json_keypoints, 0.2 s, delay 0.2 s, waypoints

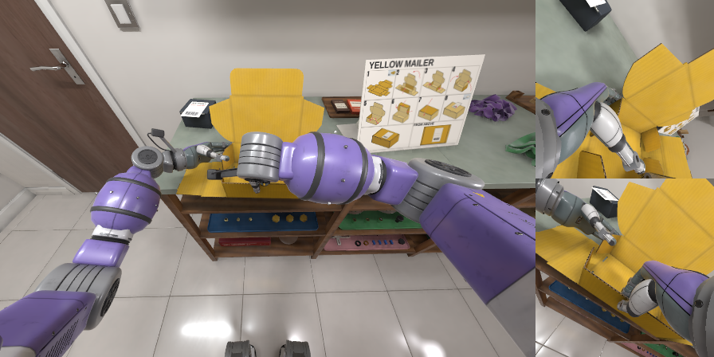R 462 29 918, -5 0 -100, 100 3 -5, 0, tips 16 40 124, 21 53 125, 5 53 124, -13 52 121. L 582 114 941, -5 -100 -5, -90 2 44, 96, tips 15 19 120, 21 -112 121, 4 -113 122, -12 -114 118. Base. Head 0 50. Camera 161 0 1316, 64 0 -77, 0 -100 0
{"right": {"points": [467.5, 29.6, 1038.1, 451.9, 29.0, 918.7, 471.9, 29.5, 917.8], "thumb": [15.6, 40.3, 123.8], "index": [20.5, 53.0, 125.0], "middle": [4.8, 53.1, 124.3], "ring": [-13.0, 51.7, 121.4]}, "left": {"points": [588.3, 233.4, 947.4, 530.1, 115.0, 966.7, 634.6, 112.3, 916.3], "thumb": [14.8, 18.6, 119.7], "index": [21.2, -112.4, 120.8], "middle": [4.1, -112.8, 122.2], "ring": [-12.2, -114.2, 117.9]}, "base": [0.0, 0.0, 0.000], "head": [0.000, 0.874]}

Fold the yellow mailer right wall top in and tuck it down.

{"right": {"points": [494.2, 29.6, 1036.5, 460.1, 28.9, 921.0, 479.7, 29.4, 916.9], "thumb": [18.4, 64.9, 112.4], "index": [19.8, 39.6, 119.1], "middle": [4.9, 48.4, 121.9], "ring": [-12.0, 47.8, 120.4]}, "left": {"points": [574.2, 231.9, 945.8, 513.9, 113.9, 960.2, 622.4, 110.5, 919.2], "thumb": [14.9, 17.6, 120.3], "index": [21.2, -110.7, 121.0], "middle": [4.1, -111.7, 122.7], "ring": [-12.4, -111.6, 119.0]}, "base": [0.3, 0.2, 0.000], "head": [-0.005, 0.871]}
